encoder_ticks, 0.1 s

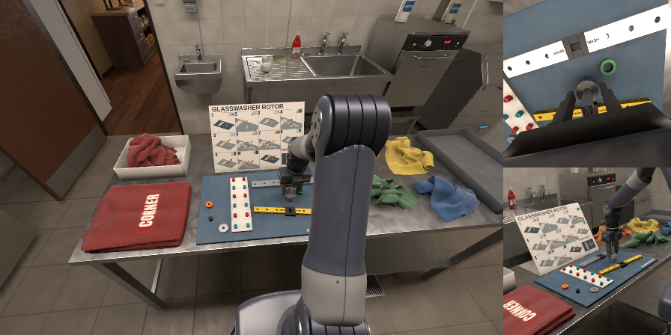R joints 7 42 88 0 49 -8, 517 -58 60, 1 0 -100, 0 -100 0, 48. Torso joints 527. Base. Head -6 45. Camera 23 145 706, 70 -7 -71, -10 -100 0
2133,2524,3053,2052,2610,1959,48,527,0,0,2048,1985,2560

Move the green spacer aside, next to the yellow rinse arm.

2132,2489,3044,2052,2654,1960,48,527,0,0,2048,1985,2560
